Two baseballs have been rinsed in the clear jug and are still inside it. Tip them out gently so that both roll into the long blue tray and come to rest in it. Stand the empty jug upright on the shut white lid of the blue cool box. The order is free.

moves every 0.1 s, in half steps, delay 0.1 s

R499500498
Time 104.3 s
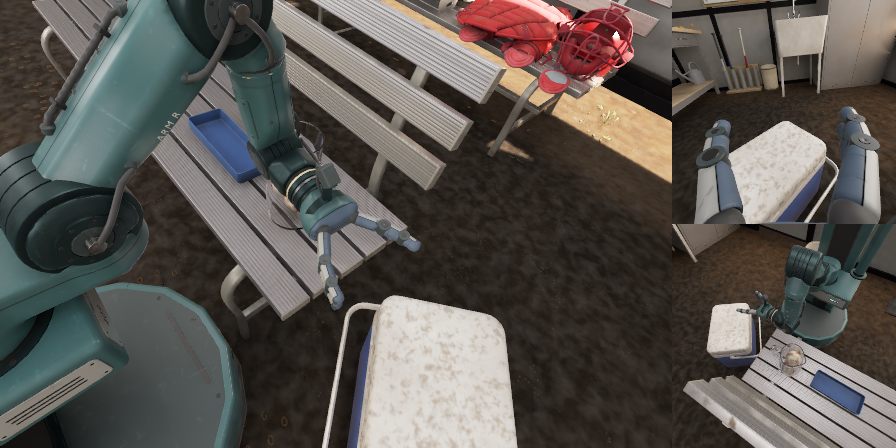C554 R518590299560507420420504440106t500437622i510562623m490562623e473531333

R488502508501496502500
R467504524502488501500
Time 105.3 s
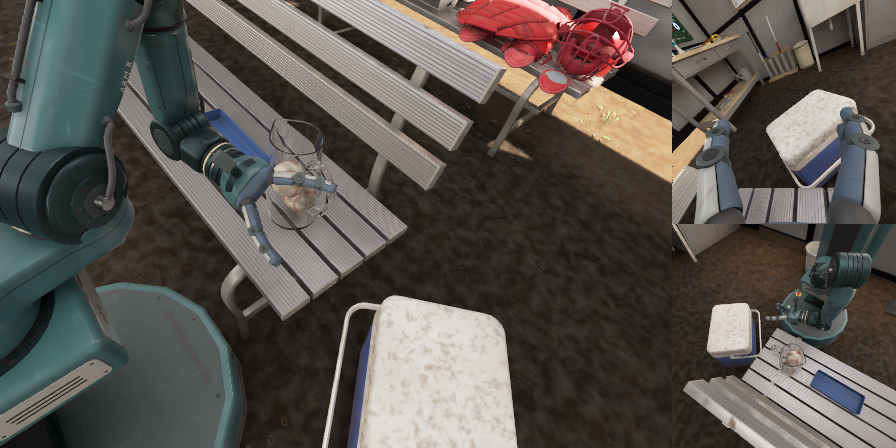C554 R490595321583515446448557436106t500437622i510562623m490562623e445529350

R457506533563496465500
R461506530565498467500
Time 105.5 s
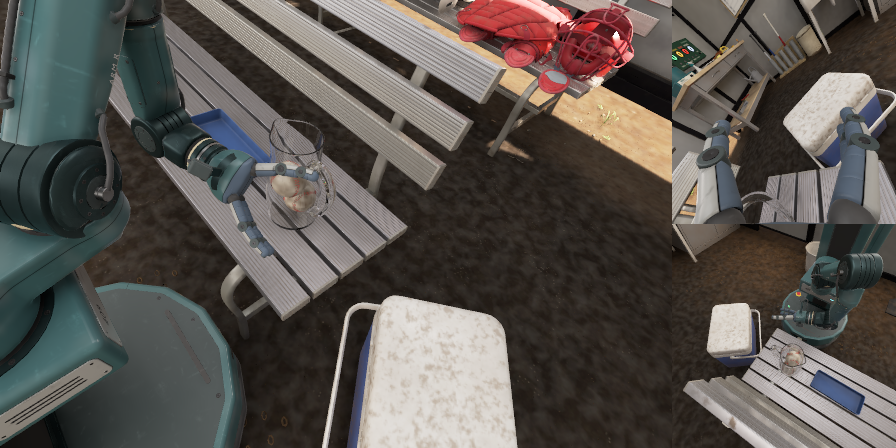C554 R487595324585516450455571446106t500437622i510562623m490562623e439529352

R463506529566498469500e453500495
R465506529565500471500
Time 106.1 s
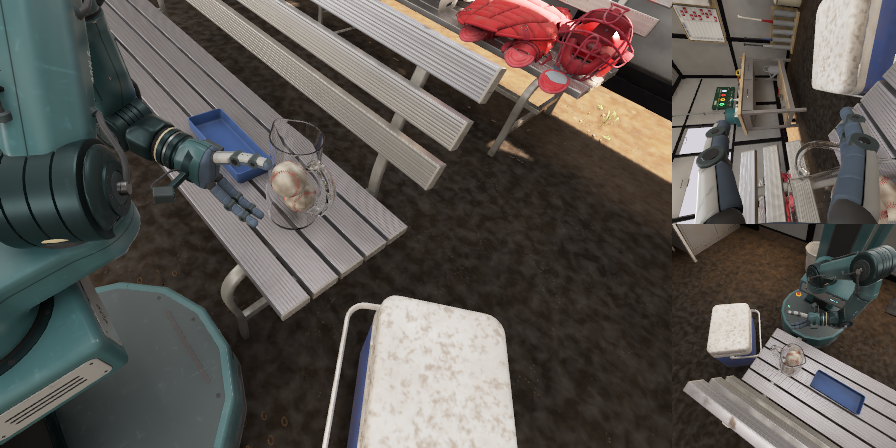C554 R475598335592520465486597518106t500437622i510562623m490562623e426529347

R465508531567500481500
R468506532570500482500
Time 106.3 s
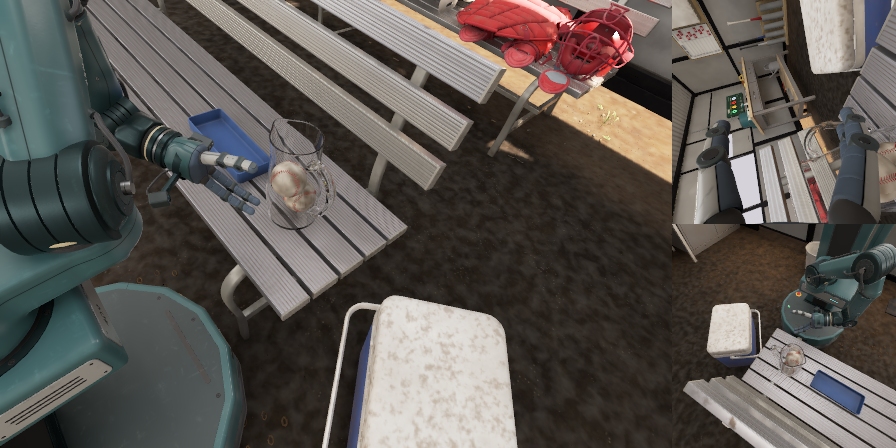C554 R472599338593521469491593535106t500437622i510562623m490562623e423530346

R468508532570500484500
R466508535571500486500
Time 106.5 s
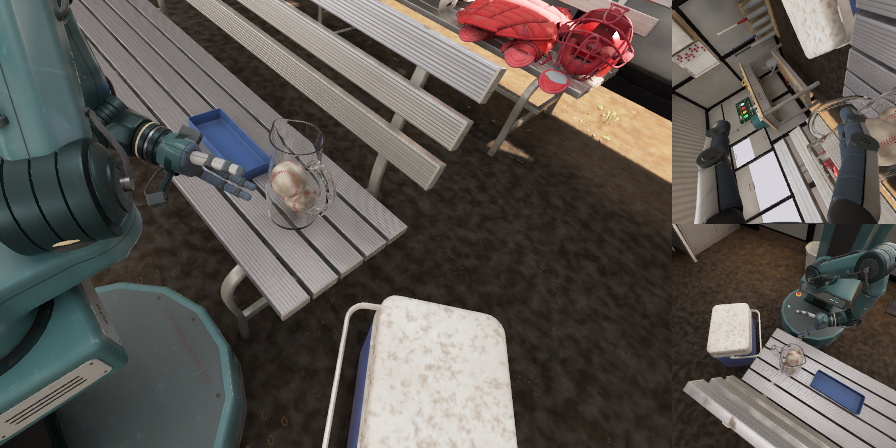C554 R469599342594523475496581558106t500437622i510562623m490562623e420530346

R465510537571498488500
R463512540570498490500
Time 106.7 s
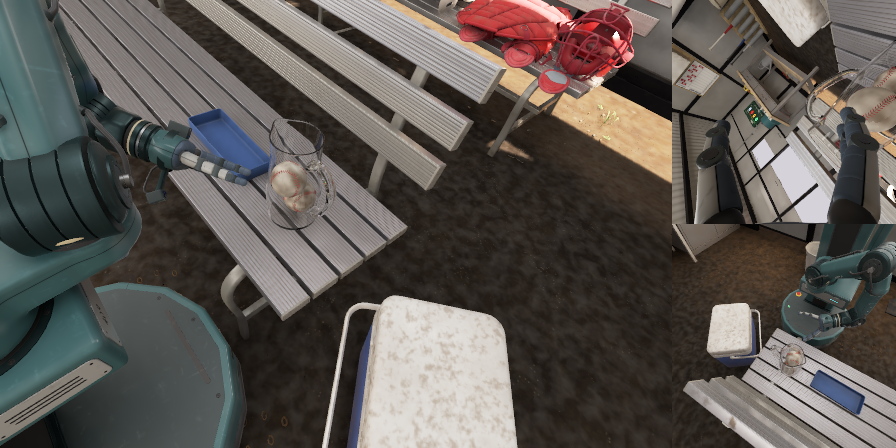C554 R465601346595524481499564577106t500437622i510562623m490562623e416531345

R465514543569496495500
R466516549568492499500
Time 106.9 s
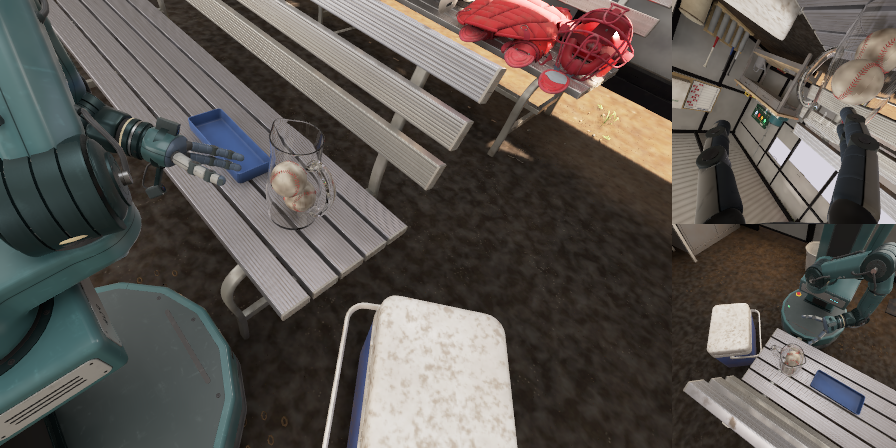C554 R461602351596525489500542591106t500437622i510562623m490562623e413532345

R474522555562488505500
R485528558550482509500
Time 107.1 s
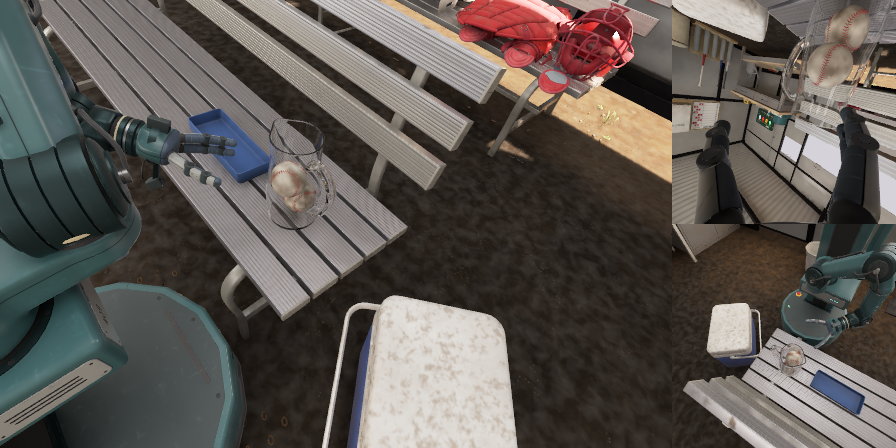C554 R458605359596529502494516599106t500437622i510562623m490562623e412533344

R510528551534480509500
R533526536517482508500
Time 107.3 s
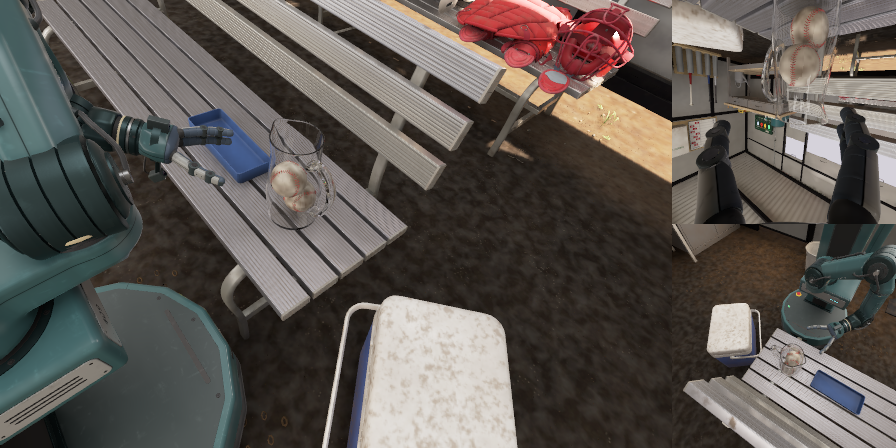C554 R459608363595530510488507599106t500437622i510562623m490562623e412535345

R535518519507488504500
R518508505
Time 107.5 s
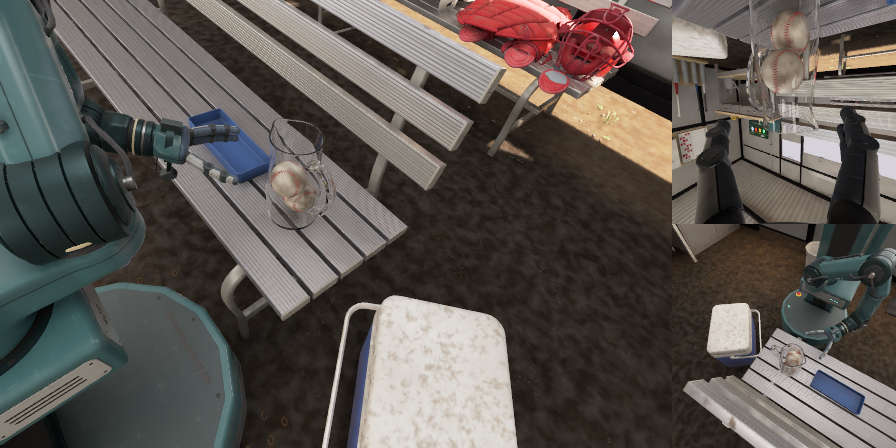C554 R463610366594532515483503599106t500437622i510562623m490562623e416536345

hold
hold
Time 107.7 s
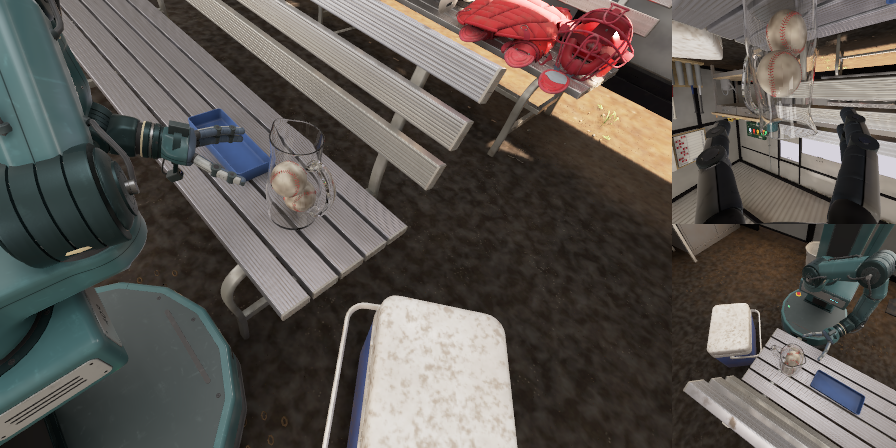C554 R463610366594532516483503598106t500437622i510562623m490562623e416536345

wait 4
R499498498
hold
hold
Ri500501500m500501500
Rt500494497i500507497m500507497
Rt500483490i500517490m500517490
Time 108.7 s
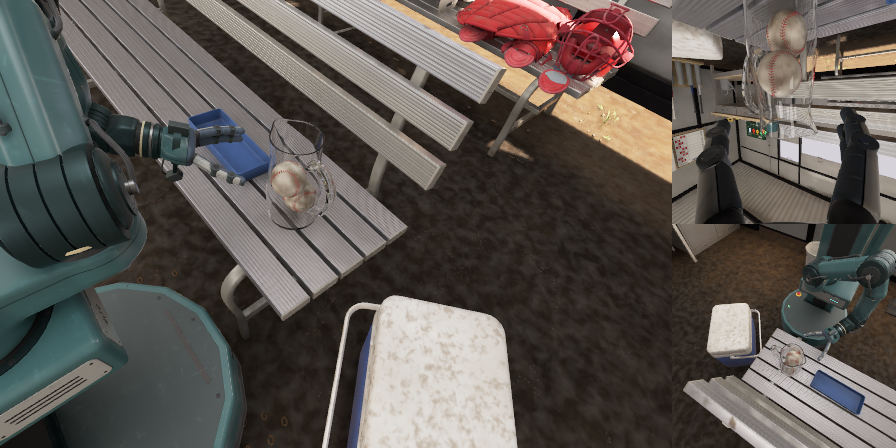C554 R463610366594532516482503598106t500435622i510565623m490565623e416536345

Rt500475482i500525483m500525483
Rt500477481i500524481m500524481
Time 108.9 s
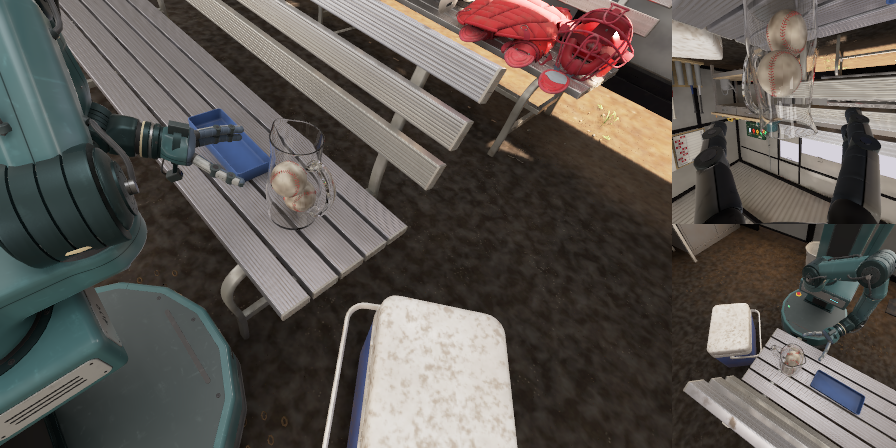C554 R463610366594532516482503598106t500421614i510578615m490578615e416536345

Rt500485486
hold
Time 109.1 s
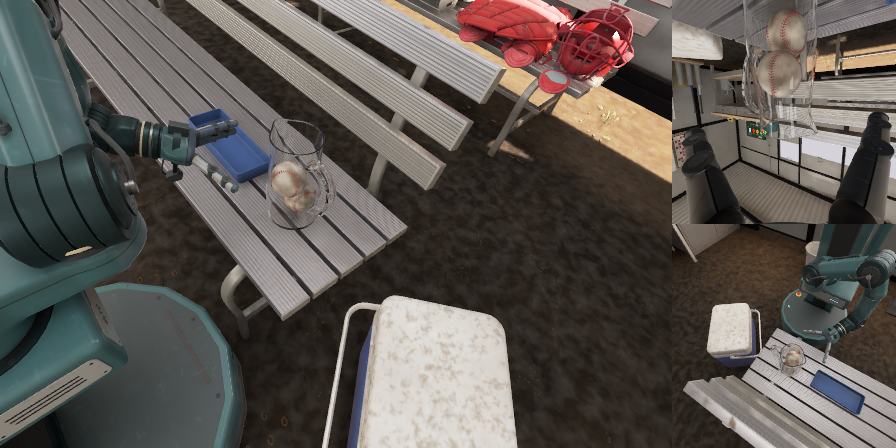C554 R463610366594532516482503598106t500411604i510589606m490589606e416536345

hold
hold
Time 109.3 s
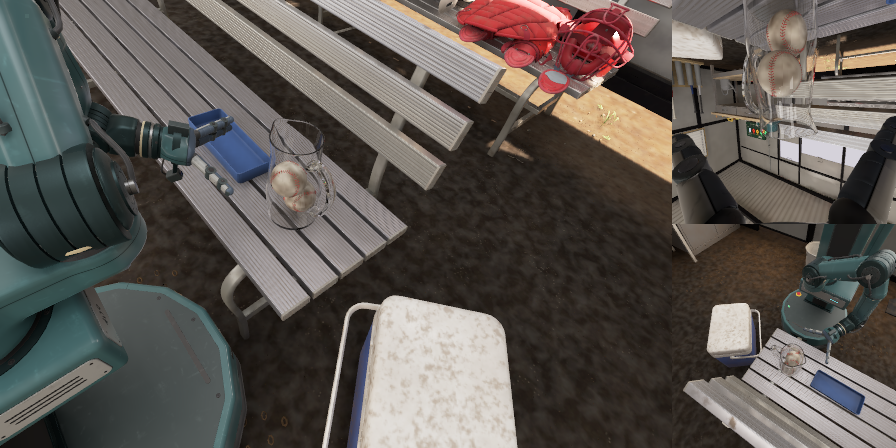C554 R463610366594532516482503598106t500407600i510593602m490593602e416536345

R521508500t500503503i500496504m500496504
R544518502t500512511i500488510m500488510
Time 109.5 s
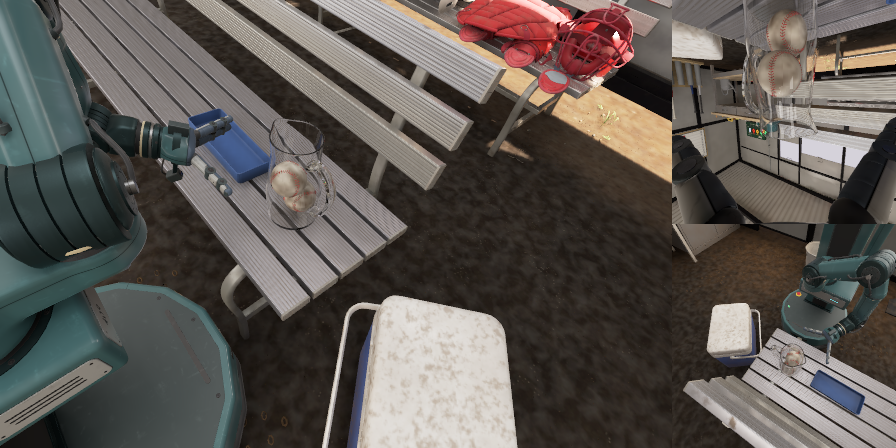C554 R465611366594531516482503598106t500407600i510592603m490592603e417537346

R566526504t500511510i500488510m500488510
R575528508i500488509m500488509
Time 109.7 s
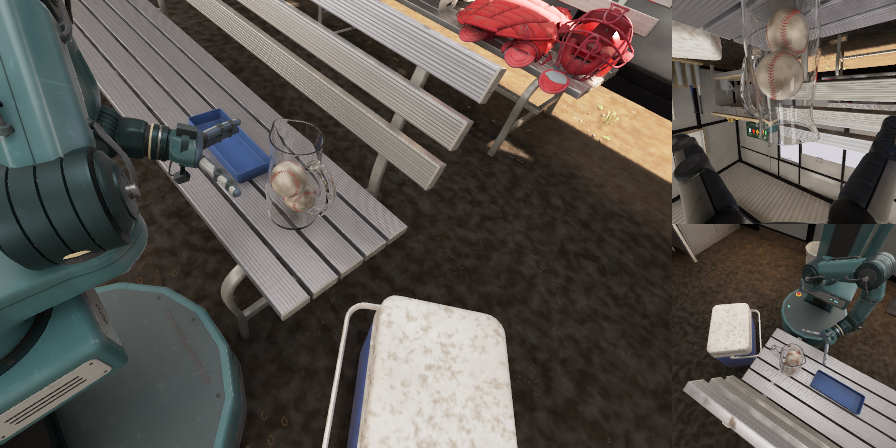C554 R471614367594531515483503598106t500419612i510583610m490583610e422539347

R577528509i500489508m500489508
R571526509i500491506m500491506
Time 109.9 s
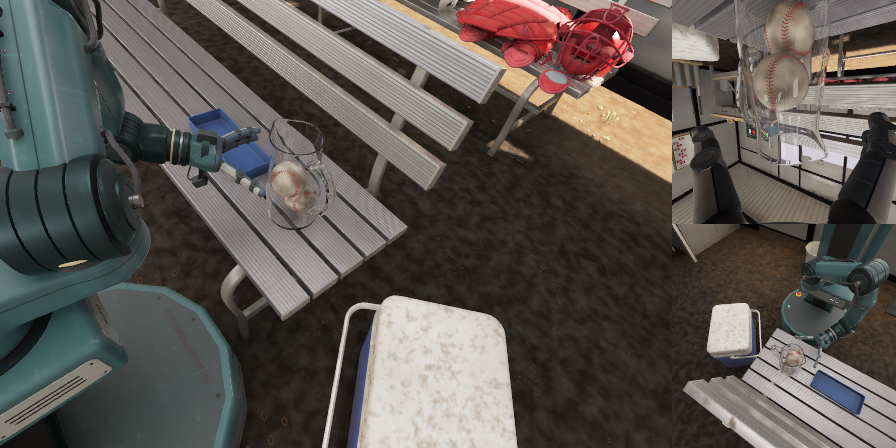C554 R480617368594532515483503598106t500420612i510578614m490578614e429542349

R559520508t500503501i500492505m500492505
R541512505t500506505
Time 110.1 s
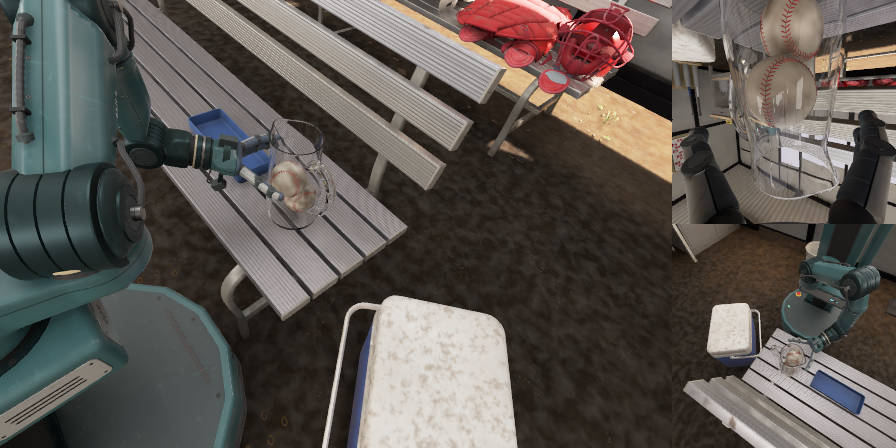C554 R485619368594532515483504598106t500419611i510573617m490573617e435545349

R521504502t500505504
R506500500t500505504
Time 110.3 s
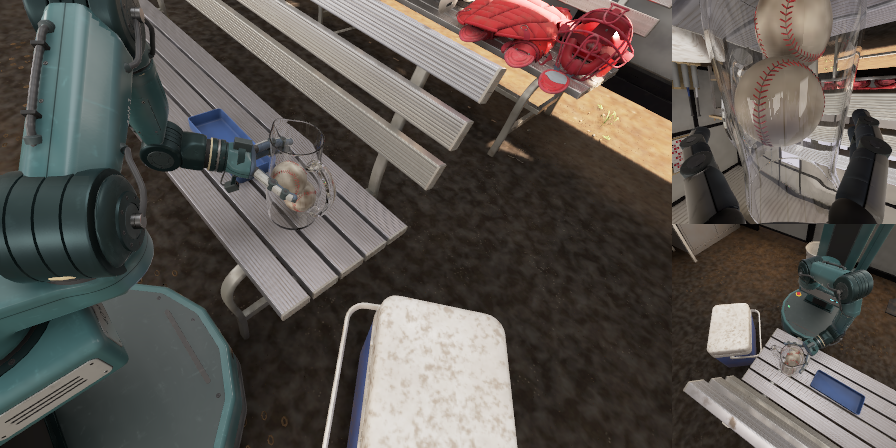C554 R489620369594532515483503598106t500423615i510570619m490570619e437546349

Rt500505503i500498501m500498501
Rt500507504i500495503m500495503
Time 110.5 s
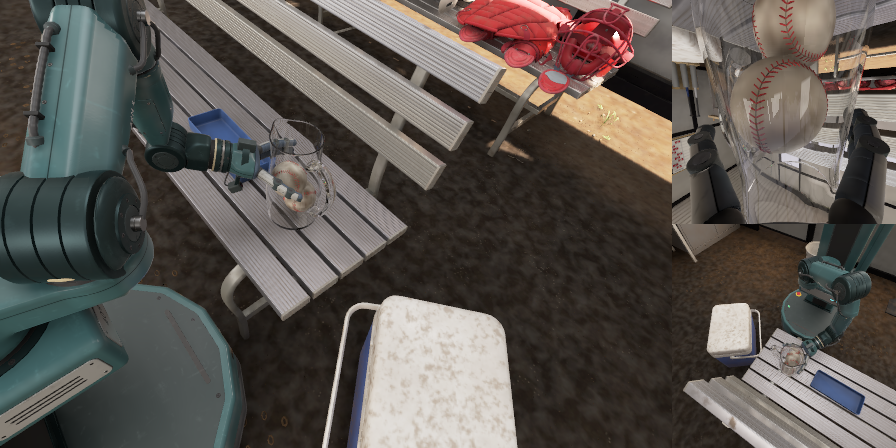C554 R489620369594532515483503598106t500425616i510570619m490570619e437546349

Rt500508504i500494503m500494503
Ri500494503m500494503
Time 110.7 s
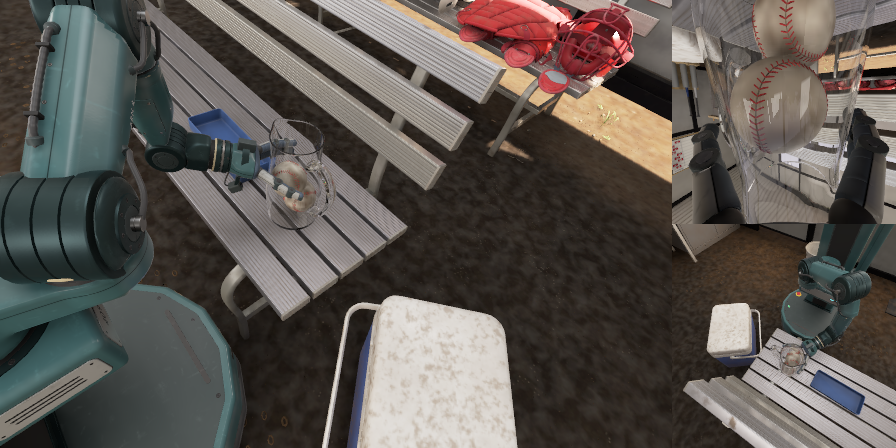C554 R489620369594532516483503598106t500429618i510567621m490567621e437546349

Rt500504502i500494502m500494502
Rt500502502
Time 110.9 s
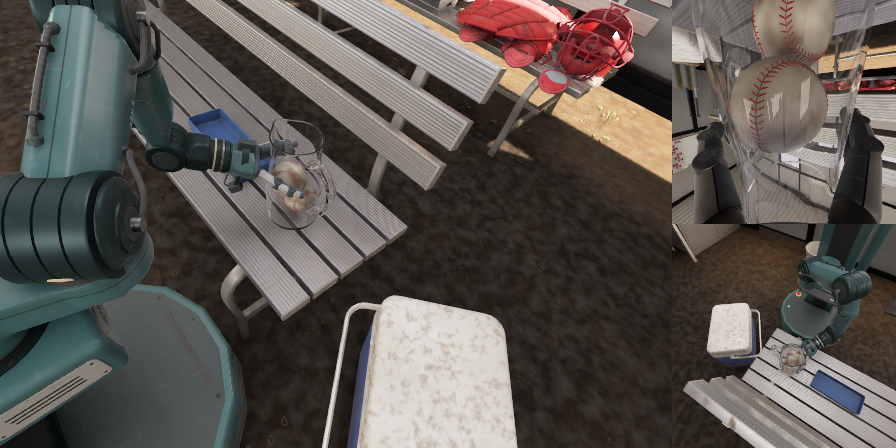C554 R489620369594532516482503598106t500434620i510563622m490563623e437546349

Rt500502502i500498501m500494501
Rt500504501m500495500
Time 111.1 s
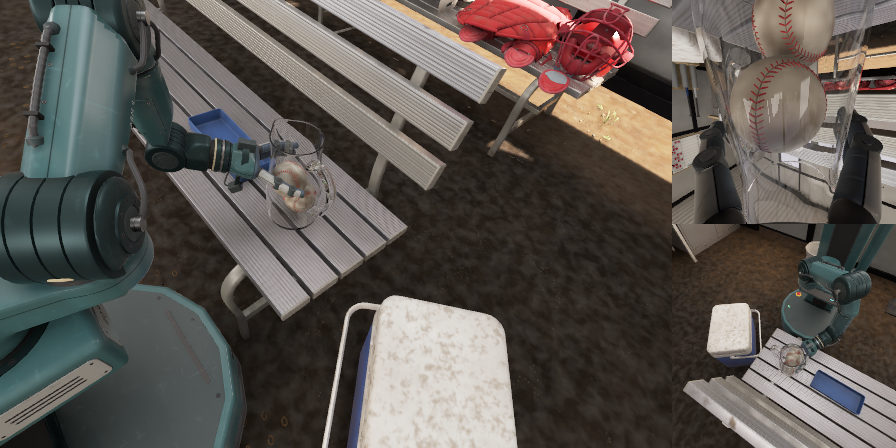C554 R489620369594532516482503598106t500434621i510562623m490561623e437546349

Rt500506501m500500499
Rt500505500m500502500
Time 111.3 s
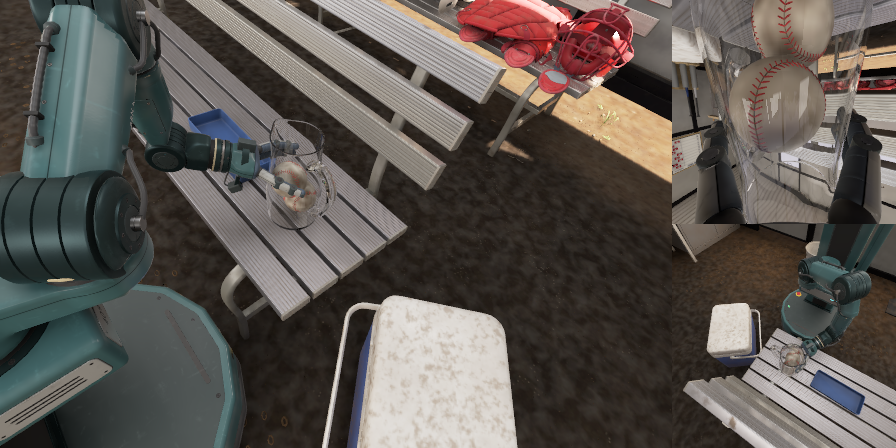C554 R489620369594532516482503598106t500437622i510562623m490558623e437546349

Rt500505500
Rt500504500
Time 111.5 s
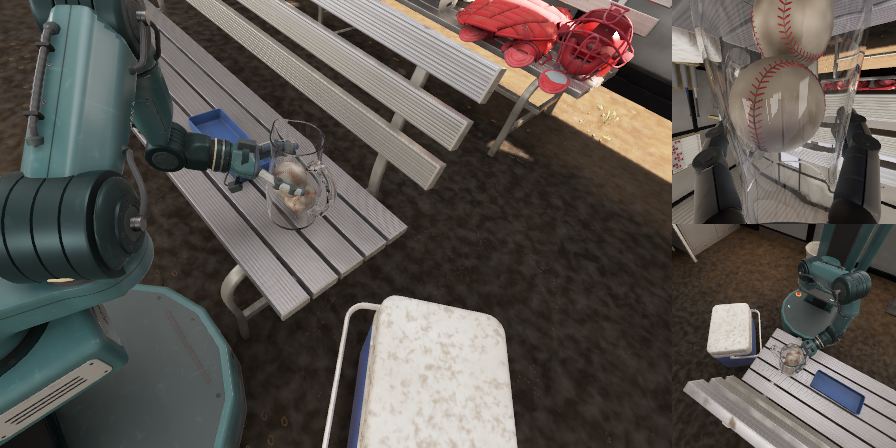C554 R489620369594532516483503598105t500442622i510562623m490561623e437546349

Rt500504500
Rt500503500
Rt500503500
Rt500504502i500495502m500495502
Rt500517503i500484504m500484504
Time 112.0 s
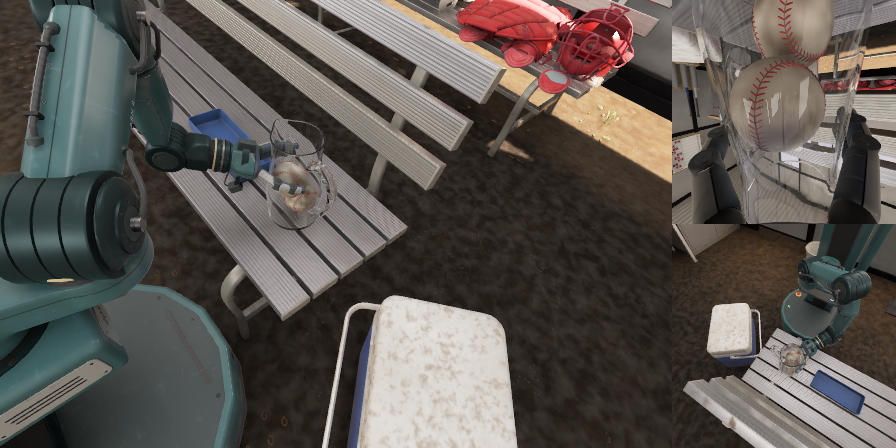C554 R489620369594532516483503598102t500445622i510562623m490560623e437546349

Rt500530502i500473506m500474505
Rt500534500i500472505m500474504
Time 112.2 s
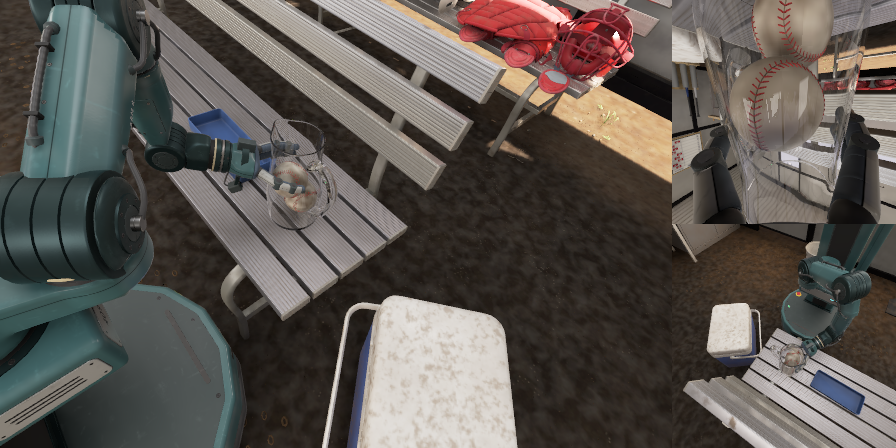C554 R489620369594532516483503598097t500446623i510558624m490556624e437546349

R501500498t500535499m500475503
hold
Ri500474504
hold
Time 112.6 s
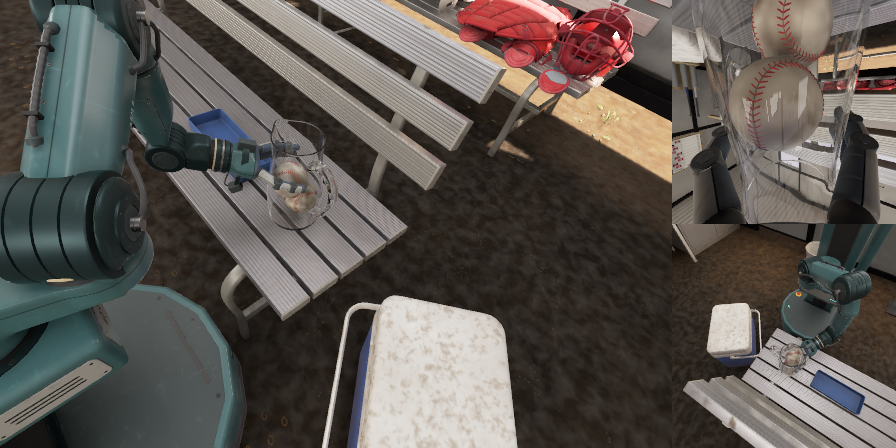C554 R489620369594531516483503598096t500447623i510559624m490556624e437546349

hold
R499484498500498500500
R499468498502496499500
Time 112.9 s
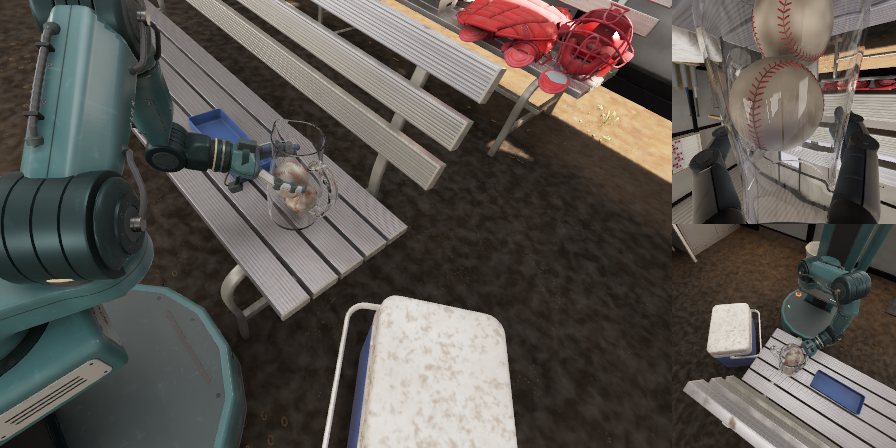C554 R489620369593532516482504598096t500447623i510559624m490556624e437545349

R499452498505492495500
R497444497506486492500
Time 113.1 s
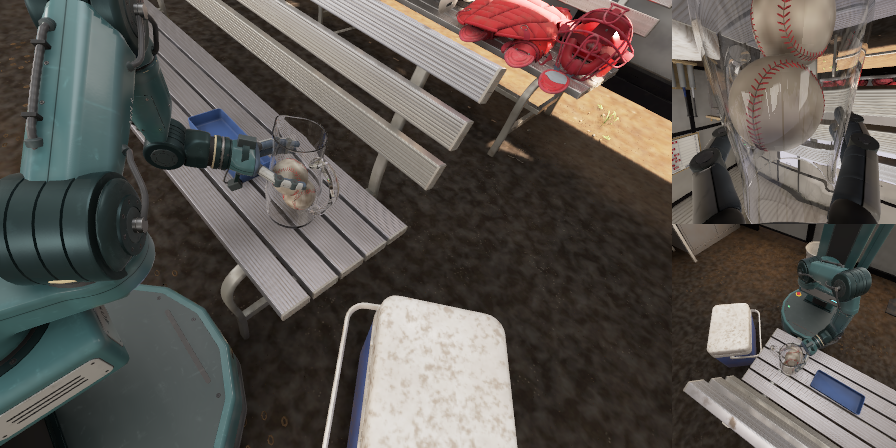C554 R489616369593531519479502598096t500447623i510559624m490556624e437542347

R499452496506484492500
R499468496505486495500
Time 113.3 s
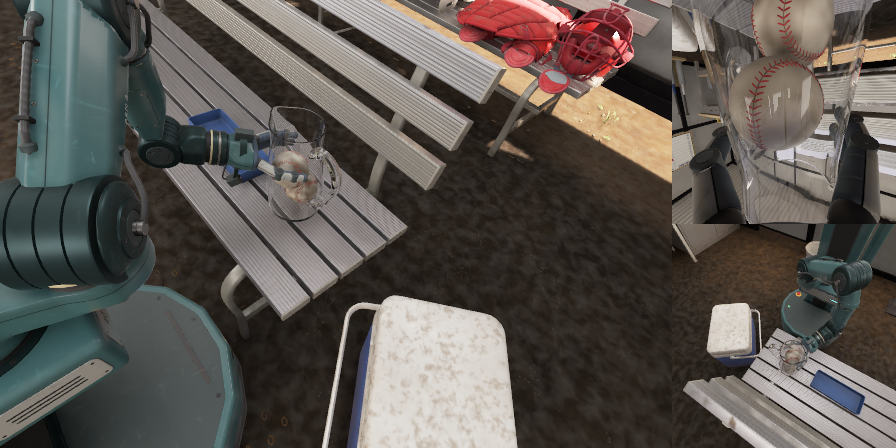C554 R489611369593528525474501596096t500447623i510559624m490556624e438538343

R499484498503492497500
hold
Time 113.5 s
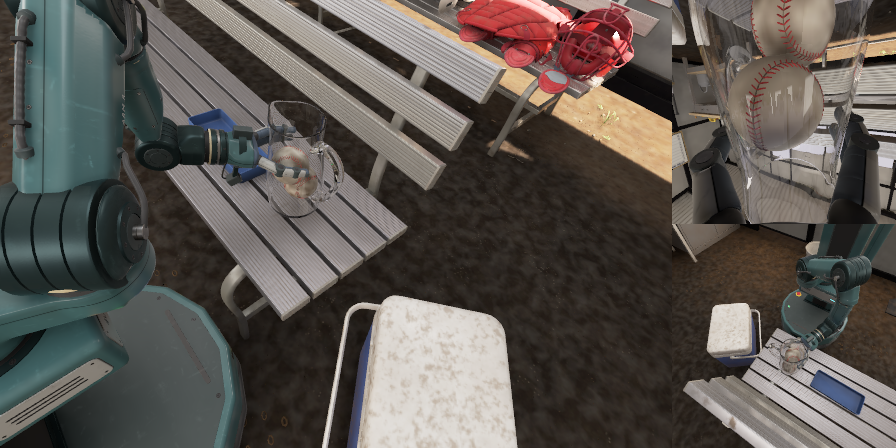C554 R489609369592526529470500595096t500447623i510559624m490556624e438537342

hold
hold
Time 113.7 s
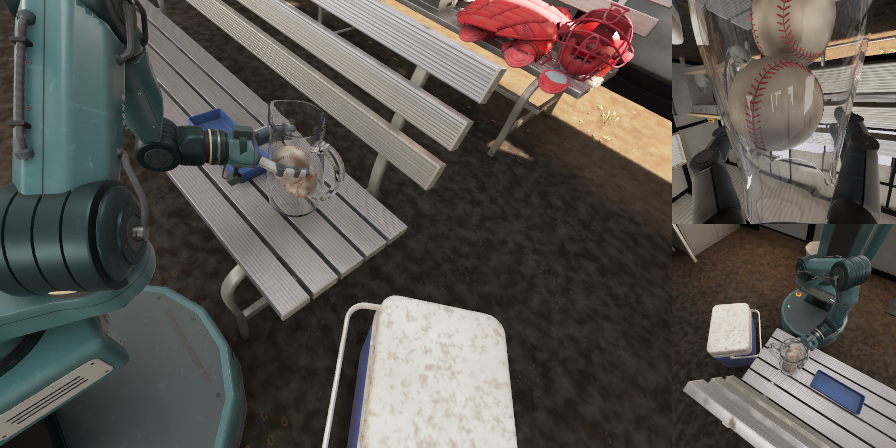C554 R489609369592526529470500595096t500447623i510559624m490556624e438537342

R496494501493498496500
R492494502486494494500
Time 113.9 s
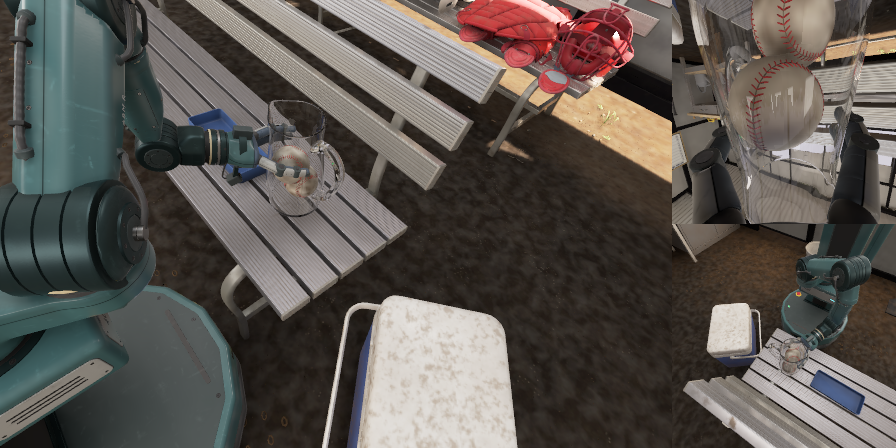C554 R489609369592526529470502595096t500447623i510559624m490556624e438537343

R491496505479492491500
R490496507472490489500
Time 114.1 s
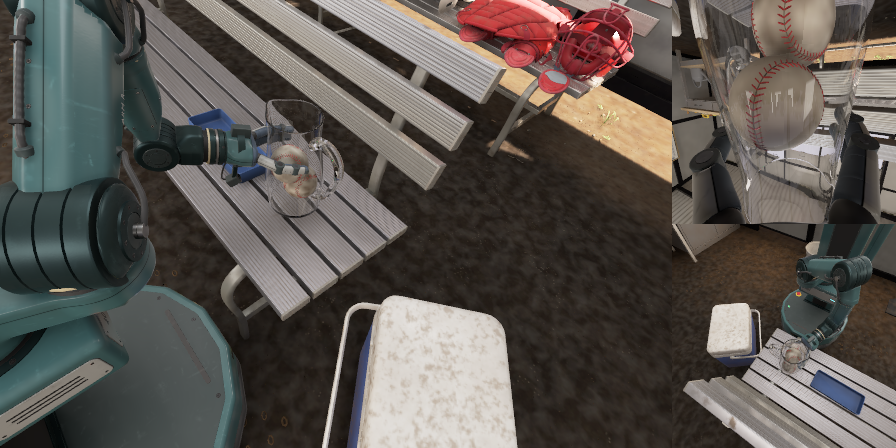C554 R488609370592526530466513593096t500447623i510559624m490556624e437538343

R488496510468490488500
R486496508467490487500
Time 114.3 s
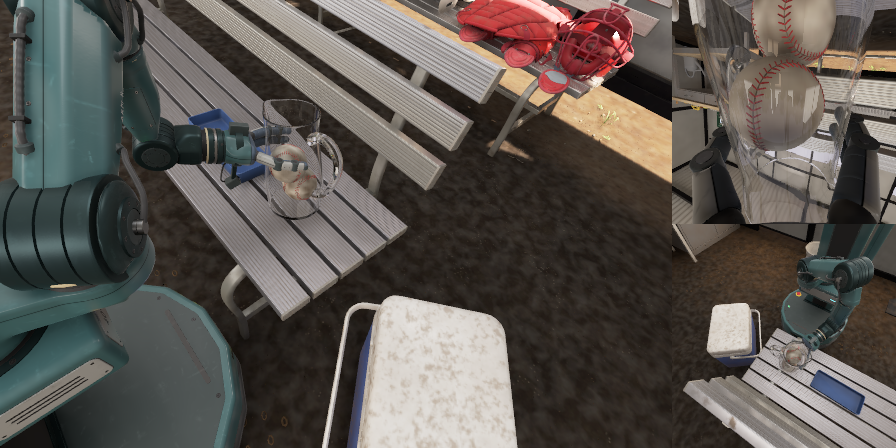C554 R487609371592526530464522591096t500447623i510559624m490557624e436538344

R488498508468488484500
R488500508468488484500
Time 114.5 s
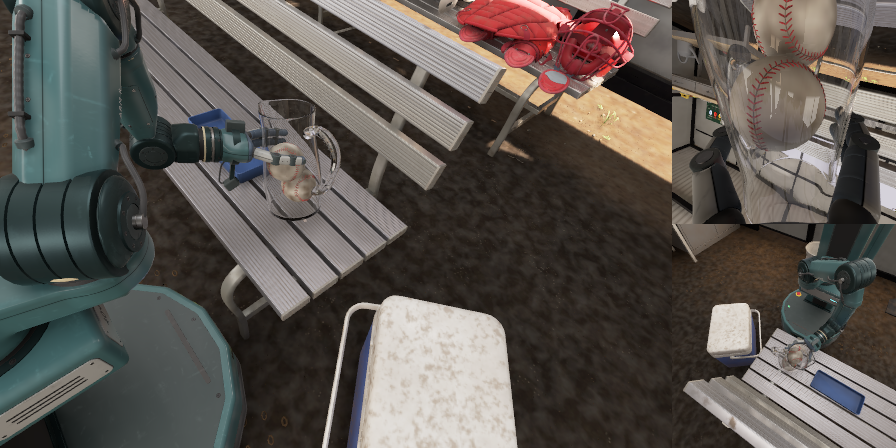C554 R486609372592524531462534586096t500447623i510559624m490557624e435539346

R486500510468490484500
R486500510468490482500
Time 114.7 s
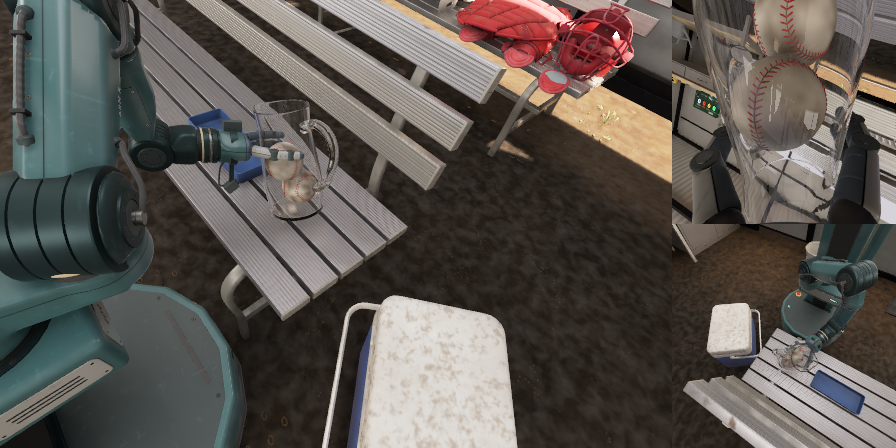C554 R484610373592523532461546580096t500448623i510560624m490557624e433540348

R486500510468488482500
R488502508468490482500t500532500i500471505m500474504
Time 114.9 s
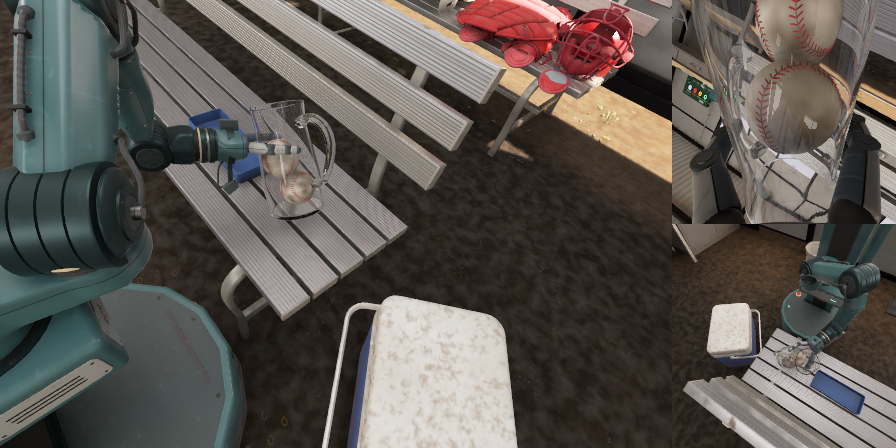C554 R483611375592521533461557572096t500448623i510560623m490558624e432541349

R486504508467490480500
R486506508467490480500
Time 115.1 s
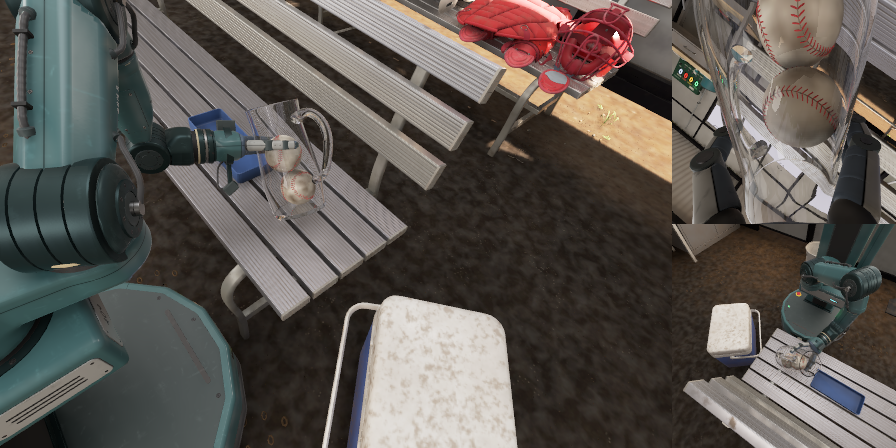C554 R482611376592519534462568563096t500448623i510560623m490558624e430543351

R486506510467490480500
R486508510469490480500
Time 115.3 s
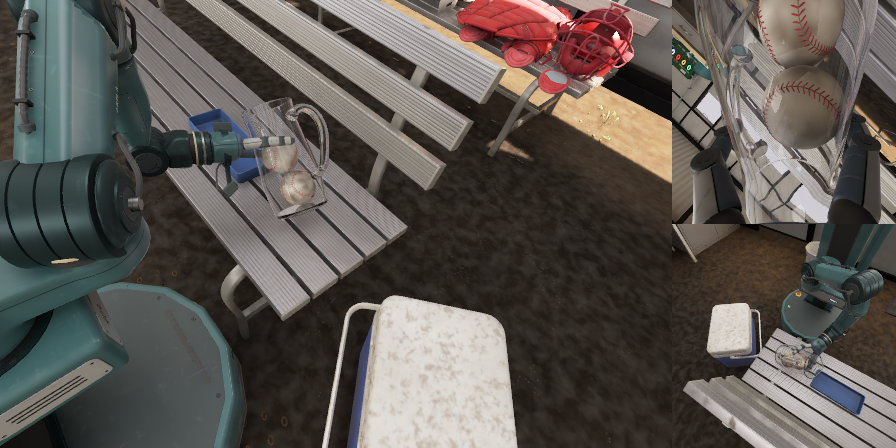C554 R480613377592517536465577553096t500448624i510560623m490558624e429545353

R484512511469492478500
R484516511469492478500
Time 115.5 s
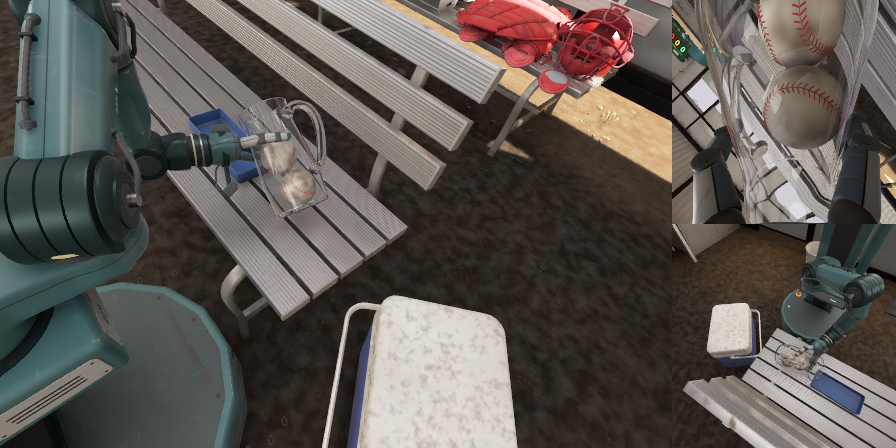C554 R479614379592514537470585543096t500449624i510561623m490558624e427549355

R484520511468492476500
R484522511470492475500
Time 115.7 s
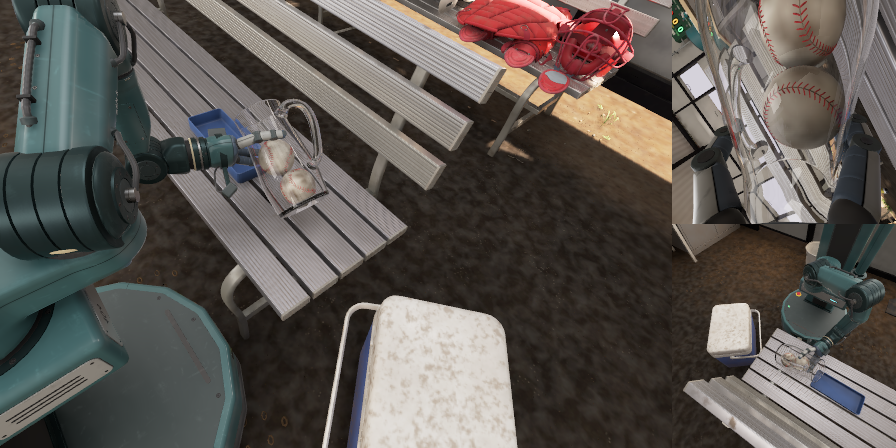C554 R477617380592511538475591533096t500449624i510561623m490559623e425553358

R483524513470494475500i500469505m500472504
R483522513470494475500
